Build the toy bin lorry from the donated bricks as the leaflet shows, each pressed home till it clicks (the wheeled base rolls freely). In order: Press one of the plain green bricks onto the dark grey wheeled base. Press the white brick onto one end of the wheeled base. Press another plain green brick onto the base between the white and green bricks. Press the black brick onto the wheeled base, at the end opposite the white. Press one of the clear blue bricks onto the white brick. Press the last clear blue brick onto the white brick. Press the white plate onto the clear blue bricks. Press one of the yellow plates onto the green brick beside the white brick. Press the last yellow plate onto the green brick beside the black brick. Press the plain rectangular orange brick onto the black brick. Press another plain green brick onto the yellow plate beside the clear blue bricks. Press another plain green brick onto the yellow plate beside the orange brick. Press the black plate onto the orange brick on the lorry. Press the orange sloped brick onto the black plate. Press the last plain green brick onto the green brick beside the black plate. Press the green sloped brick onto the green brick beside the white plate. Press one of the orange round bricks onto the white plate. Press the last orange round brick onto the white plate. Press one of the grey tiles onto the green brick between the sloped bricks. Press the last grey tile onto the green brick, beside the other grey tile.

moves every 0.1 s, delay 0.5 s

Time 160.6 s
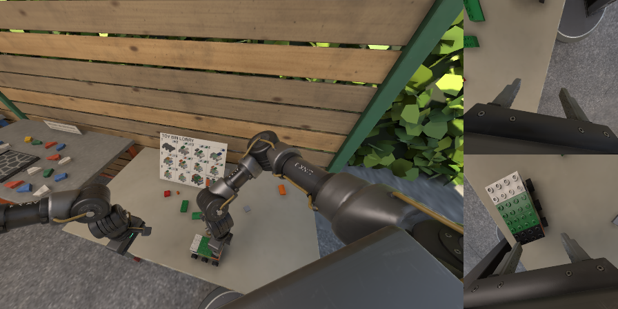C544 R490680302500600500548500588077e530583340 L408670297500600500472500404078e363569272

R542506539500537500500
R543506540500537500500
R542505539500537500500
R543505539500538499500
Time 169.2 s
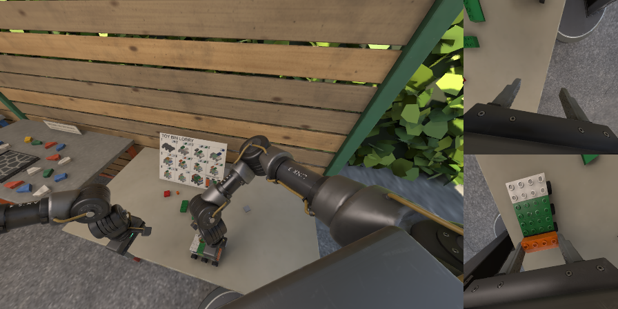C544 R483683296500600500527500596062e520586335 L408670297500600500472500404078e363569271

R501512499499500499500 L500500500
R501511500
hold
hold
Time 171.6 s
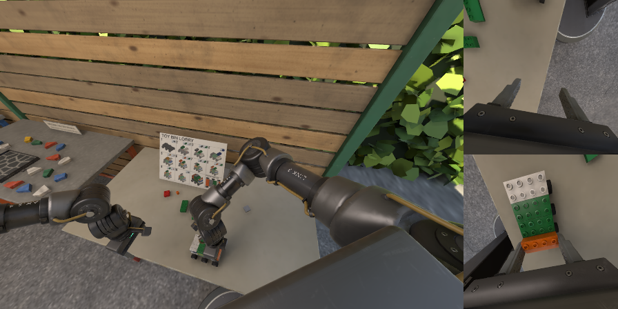C544 R483685296500600500528500596063e520587335 L408669297500600500472500404078e363569271

R500488500e497489503
R503476501e498479507
R517469507
R533472514
R547480521
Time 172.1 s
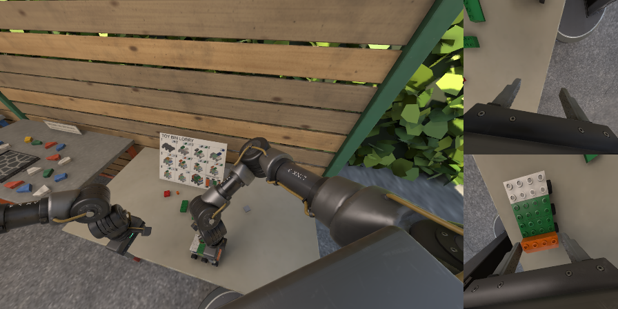C544 R483685296500600500528500596078e520587335 L408669297500600500472500404078e363569271

R552487524
R552492524
R547494521
R535496515
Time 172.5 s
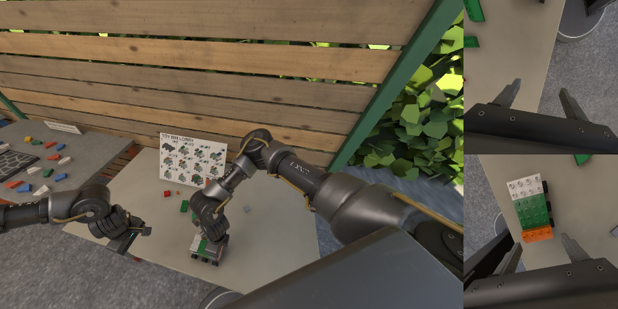C544 R487676298500600501528499596078e521581338 L408670297500600500472500404078e363569272

R522497510
R510499505
R504500502
hold
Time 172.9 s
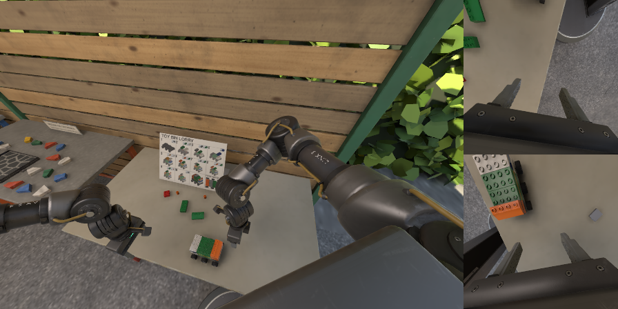C544 R506671306500600500528500596078e540574345 L408669297500600500472500404078e362569271

hold
hold
B500500496
B500500486
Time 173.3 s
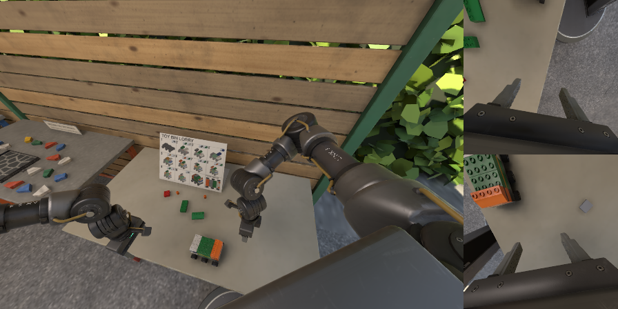C544 R514670310500600500528500596078e554573347 L408669297500600500472500404078e363569271

B500500471
L502500501 B500500457
B500500445
R502500500 B500500436
R502500500 B500500429
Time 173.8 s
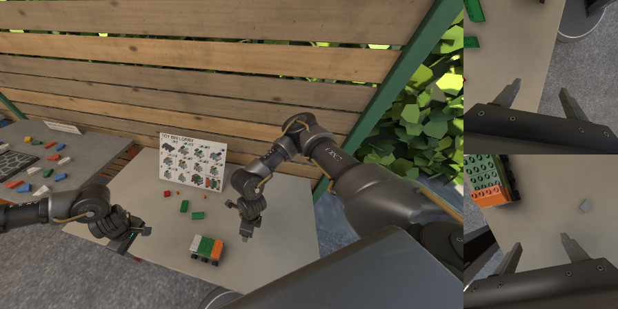C544 R515670310500600500528500596078e555573347 L408670297500600500472500404078e363569273

B500500427
R500500499500501500500 L500500500 B500500427
R500500499 B500500432
B500500440
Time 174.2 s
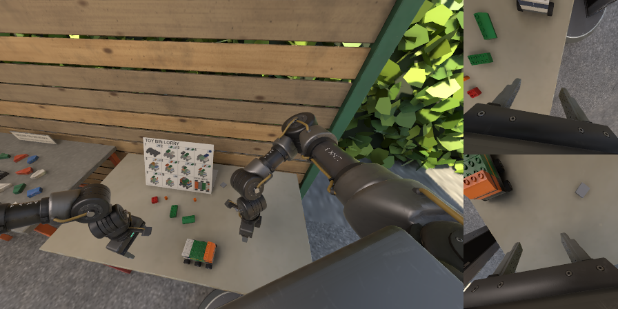C544 R515670310500600500528500596078e557573346 L408670297500600500472500404078e365569275

B500500450
B500500463
L499500498 B500500478
R498499500500499500500 L498500498
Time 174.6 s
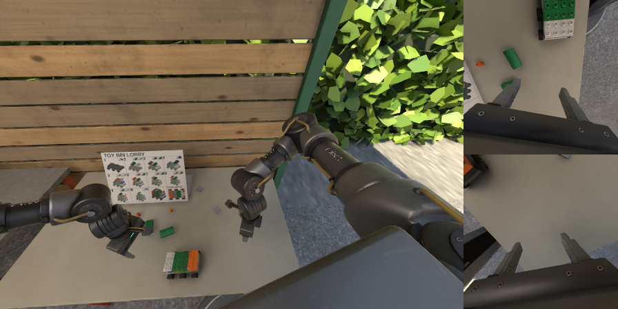C544 R515670310500600500528500596078e557573346 L408670297500600500473500404078e364569275

hold
hold
hold
hold
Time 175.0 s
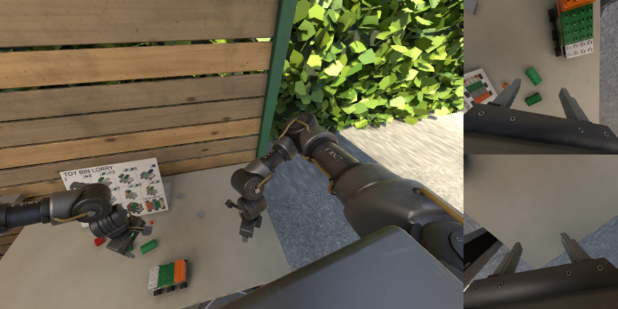C544 R515670310500600500529500596078e554573347 L408670297500600499473499404078e363569271

L491506502500494500503
L480514505500486500506
L467523508500477500500
L460528510500472500500
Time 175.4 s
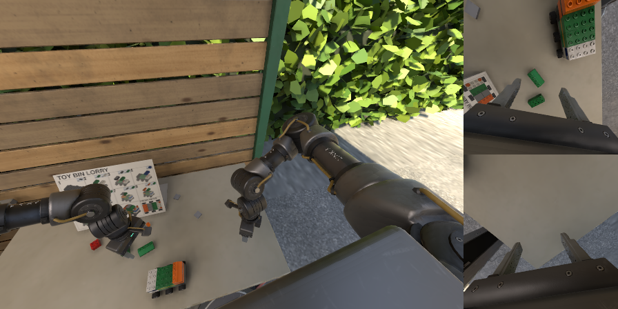C544 R515669310500600500528500596078e554573347 L408670297500600500472500404078e363569272

L455532511500469500500
L455533512501468500500
L458532511501470500500
L464531508500473500503
